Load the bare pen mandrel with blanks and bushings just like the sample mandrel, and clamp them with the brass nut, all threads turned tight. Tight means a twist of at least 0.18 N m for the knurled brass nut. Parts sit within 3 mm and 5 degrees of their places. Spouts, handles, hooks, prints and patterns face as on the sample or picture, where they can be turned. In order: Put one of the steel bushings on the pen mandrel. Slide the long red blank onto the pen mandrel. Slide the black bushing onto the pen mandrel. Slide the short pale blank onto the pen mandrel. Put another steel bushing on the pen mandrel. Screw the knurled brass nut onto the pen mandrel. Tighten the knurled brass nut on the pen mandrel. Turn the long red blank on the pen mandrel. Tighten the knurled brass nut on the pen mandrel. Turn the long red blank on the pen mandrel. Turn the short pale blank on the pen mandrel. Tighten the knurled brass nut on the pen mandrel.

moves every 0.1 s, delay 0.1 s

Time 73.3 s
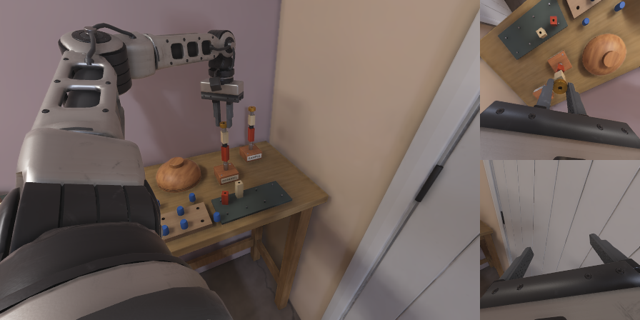C533 R618521198555518581579457456110e576582145 L488566400500600500406500533026e444514343 E555533

L500500500500500500513
hold
hold
L500500500
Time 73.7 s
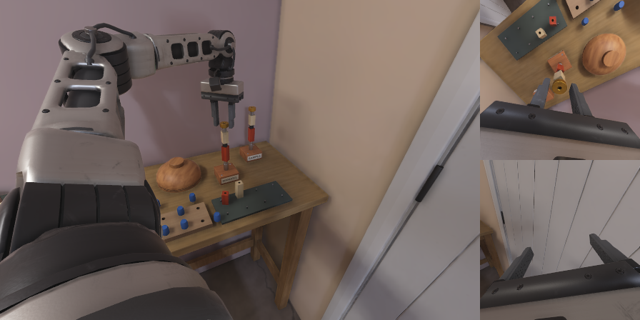C533 R618521198555518581579457456110e576582145 L488566400500600500406500533039e444514343 E555533

L500500500500491500500
L500500500500469500500
L500500500500451500500
L500500500500445500500
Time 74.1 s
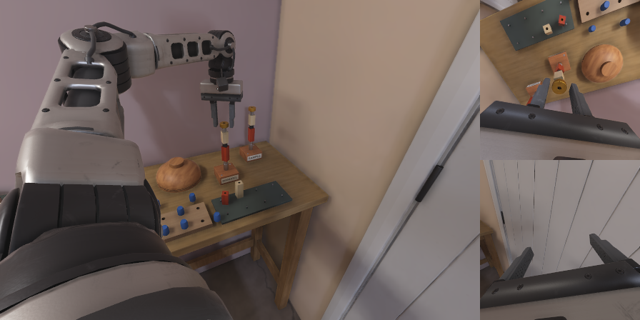C533 R618521198555518581579457456110e576582145 L488566400500600500400500503039e444513343 E555533

L500500500500445500500e501499500
L500500500500444500500
L500500500500444500500
L500499500500444500500
